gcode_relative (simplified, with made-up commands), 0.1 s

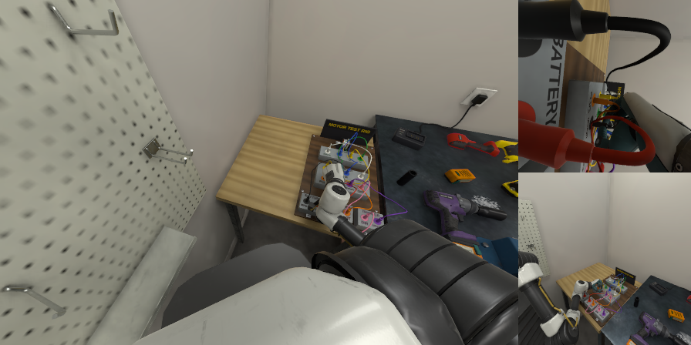R 322 -497 70, 3 -81 -58, 99 -4 11, 0, tips 20 35 107, 19 54 108, 6 45 63, -11 43 56, -22 41 51. Base. Head -22 53. Camera 63 -32 665, 55 -22 -81, -37 -93 0

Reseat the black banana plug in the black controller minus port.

G91 G1 X-0.1 Y-0.4 Z1.9 A-0.1 B0.0 C2.2 S0.0
